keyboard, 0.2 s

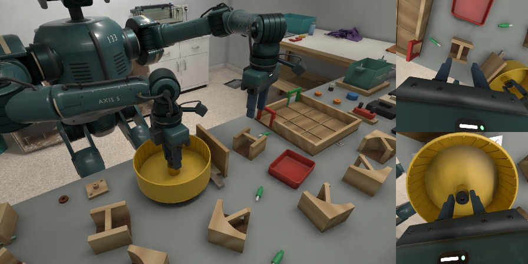R -75 402 426, 0 100 -1, 59 -1 -81, 36. L 156 318 536, 0 100 0, -67 0 -74, 46. Base. Camera 477, -1 59 81, 100 2 0

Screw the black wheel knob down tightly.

R> q24
